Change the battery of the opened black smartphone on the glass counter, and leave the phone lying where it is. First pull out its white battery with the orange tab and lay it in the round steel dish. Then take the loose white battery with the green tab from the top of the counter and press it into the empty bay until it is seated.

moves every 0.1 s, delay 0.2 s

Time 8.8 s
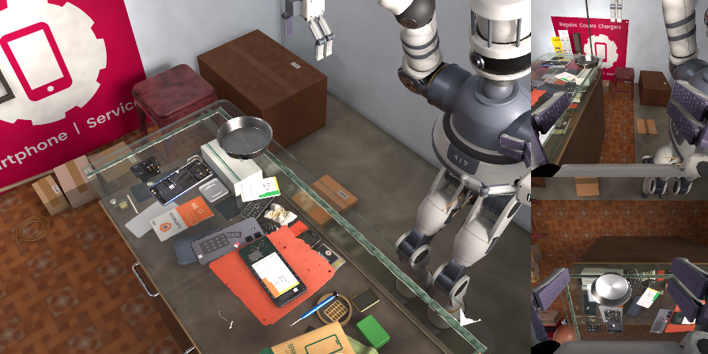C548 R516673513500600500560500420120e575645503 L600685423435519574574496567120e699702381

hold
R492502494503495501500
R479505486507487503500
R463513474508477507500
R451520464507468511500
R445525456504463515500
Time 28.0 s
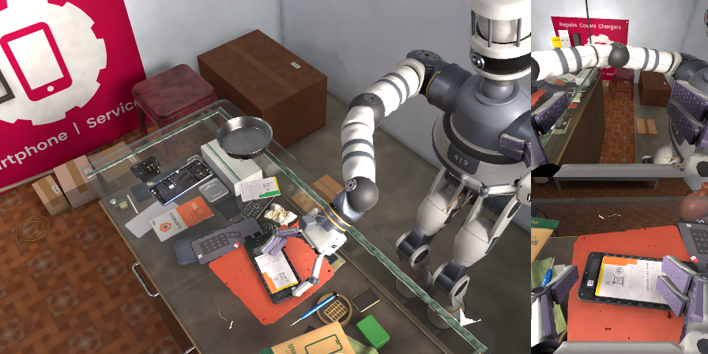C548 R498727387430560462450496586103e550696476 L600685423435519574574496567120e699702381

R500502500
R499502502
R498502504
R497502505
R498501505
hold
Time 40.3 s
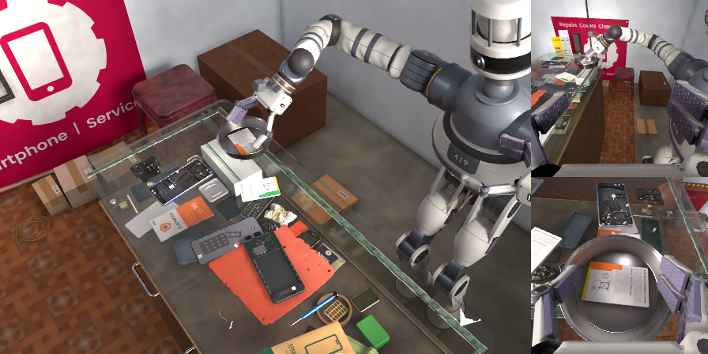C548 R475720490434564462444491582099e537700573 L600685423435519574574496567120e699702381

R503470485501488499500
R505477478502480499500
R506484472502473499500
R506491470502469498500
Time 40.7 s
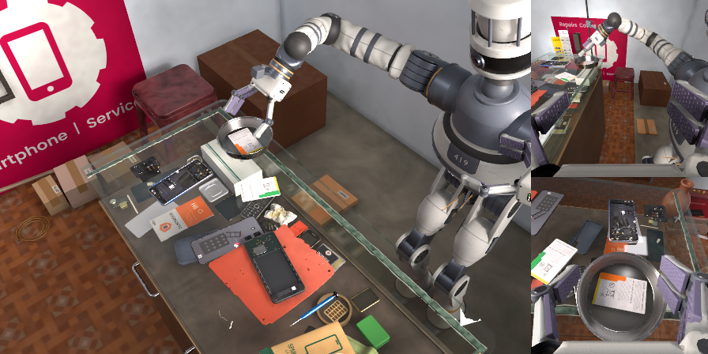C548 R476708485442566453431491572111e535696569 L600685423435519574574496567120e699702381

R506497470502468498500
R507502470502468499500
R507506471502469499500
R507510471503469500500
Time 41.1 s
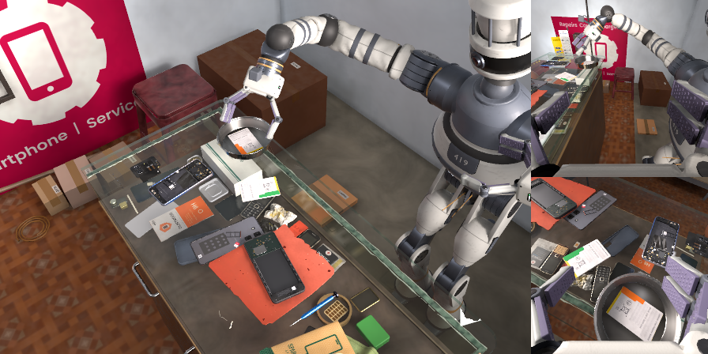C548 R479706472469569435407491535110e531693561 L600685423435519574574496567120e699702381

R506514471503470500500
R507521471502470500500
R506527473502472500500
R505530480502480501500
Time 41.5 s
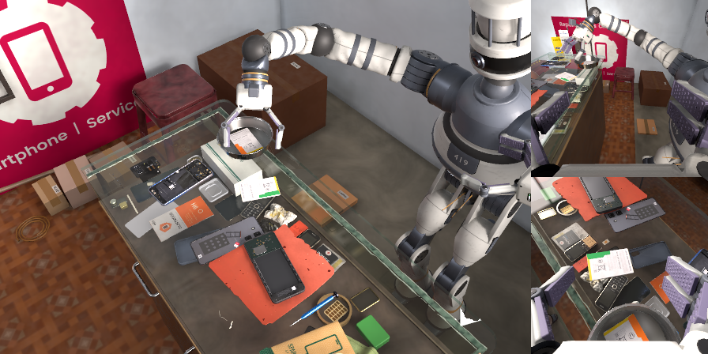C548 R482710462496572431400491496110e527693551 L600685423435519574574496567120e699702381

R503528487501489501500
R501516495500496501500
R500506499
hold
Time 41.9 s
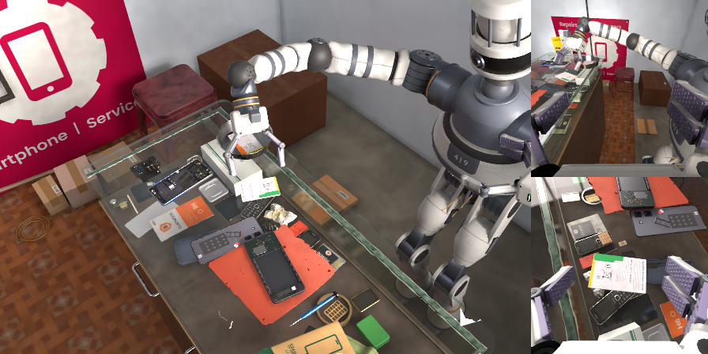C548 R484721455514573433405491471110e524697538 L600685423435519574574496567120e699702381

hold
hold
R499507500500500500495
R499515500
R500518500
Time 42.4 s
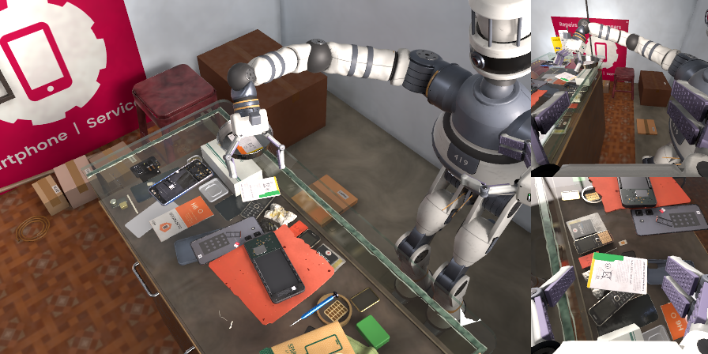C548 R484723454513573433405491471110e524698538 L600685423435519574574496567120e699702381

R500514500
R500510500
R500507500
R500504500
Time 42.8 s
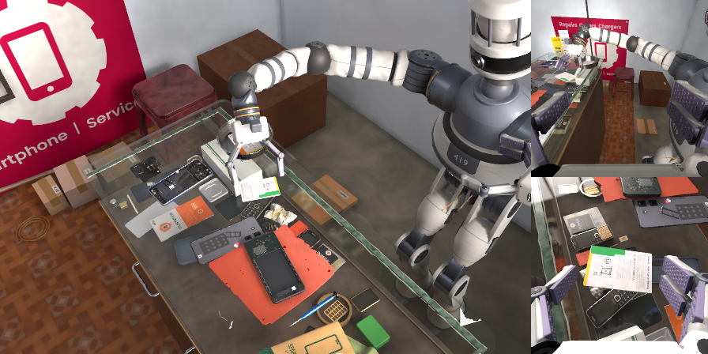C548 R484728454513573433405491471105e524700539 L600685423435519574574496567120e699702381

hold
hold
R500500500500500500483
hold
hold
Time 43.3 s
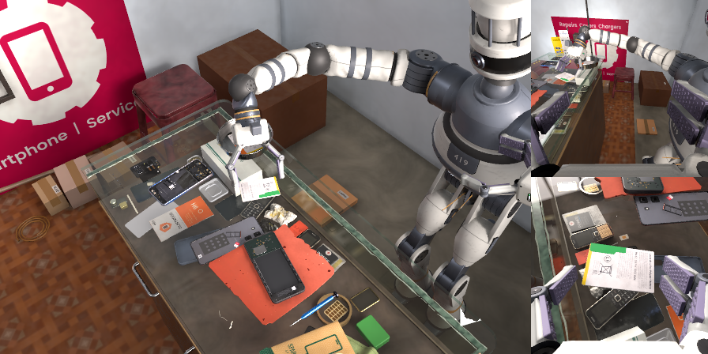C548 R484730454513573433405491471105e524701540 L600685423435519574574496567120e699702381

hold
hold
hold
hold
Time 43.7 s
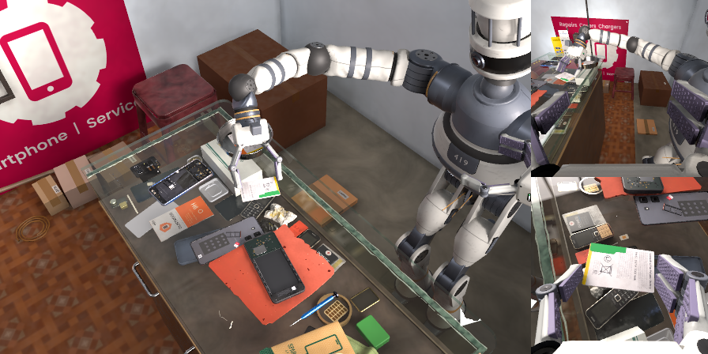C548 R484730454513573433405491471093e524701540 L600685423435519574574496567120e699702381

R500500500500500500493
R500500500500500500504
hold
hold
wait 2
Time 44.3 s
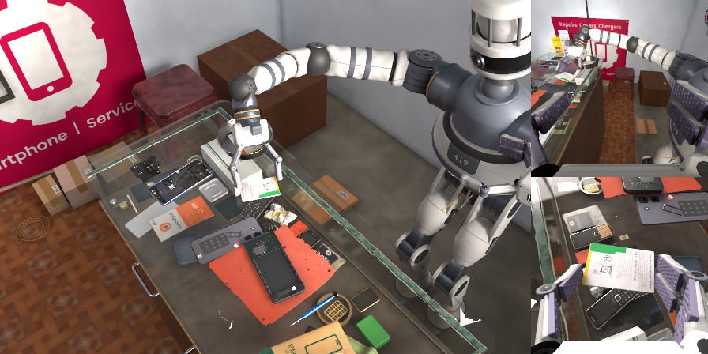C548 R484730454513573433405491471093e524701540 L600685423435519574574496567120e699702381

hold
hold
R500497500
R500493498500501500500
R501487492500504500500
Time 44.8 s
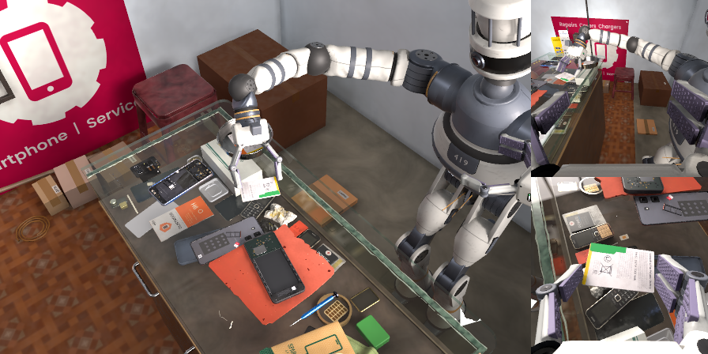C548 R484730455513573433405491471093e524701540 L600685423435519574574496567120e699702381

R503483484500508500500
R506482472500515501500
R508483461499522501500
R509487456499526500500
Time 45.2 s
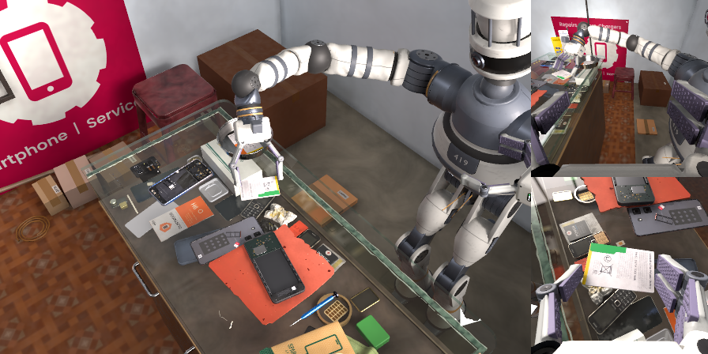C548 R485724450508573432403491479093e524698538 L600685423435519574574496567120e699702381

R509491455498528500500e501485480
R508494455498528501500e503483474
R508496455498528501500
R509497456499528501500
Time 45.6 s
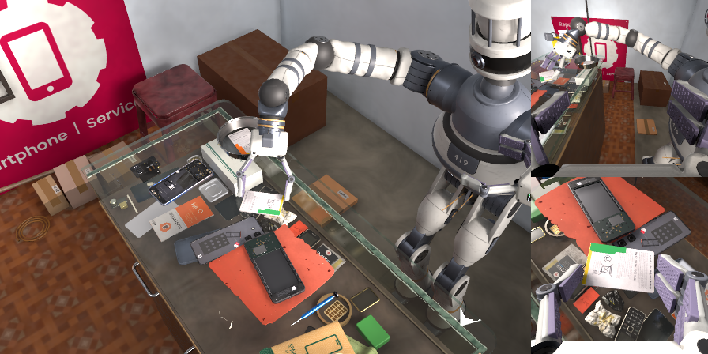C548 R489720433483573434402491516093e525692533 L600685423435519574574496567120e699702381

R509499456499529501500
R509500456499528502500
R508502456499528502500
R508504456499528502500
